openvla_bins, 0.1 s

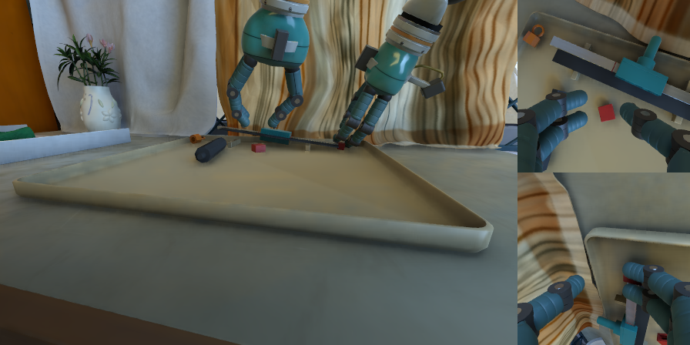R 161 -79 415, -28 66 70, -30 63 -72, 36, tips 0 -27 146, 12 26 147, -12 26 147. L 2 -92 374, -19 73 66, 98 11 16, 31, tips 0 24 145, 12 -24 146, -12 -23 146. Base. Head 0 16. Camera 78, 0 -96 -28

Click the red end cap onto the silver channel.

128 128 128 128 128 128 76 128 128 128 128 128 128 128 128 128 128 130 129 128 128 128 63 128 128 128 128 128 128 128 128 128 128 128 128 128 128
